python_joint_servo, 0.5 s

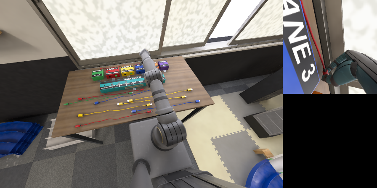R joints -5 69 -16 41 -21 30 1, 735 -99 22, 6 -56 -82, 99 11 0, 0, tips 13 30 105, 14 50 106, 5 37 58. Torso joints 469. Base. Camera 8 144 626, 52 -11 -85, -21 -98 0
arm.servo_j([-0.081, 1.203, -0.286, 0.724, -0.373, 0.525, 0.019])
arm.gripper.move(0.000)
arm.move_thumb(0.013, 0.030, 0.105)
arm.move_index(0.014, 0.050, 0.106)
arm.move_middle(0.005, 0.037, 0.058)
torso.move(0.469)
base.move(0.000, 0.000, 0.000)

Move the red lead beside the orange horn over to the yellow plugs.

arm.servo_j([-0.054, 1.116, -0.235, 0.671, -0.349, 0.646, -0.082])
arm.gripper.move(0.001)
arm.move_thumb(0.014, 0.037, 0.103)
arm.move_index(0.014, 0.042, 0.104)
arm.move_middle(0.005, 0.037, 0.054)
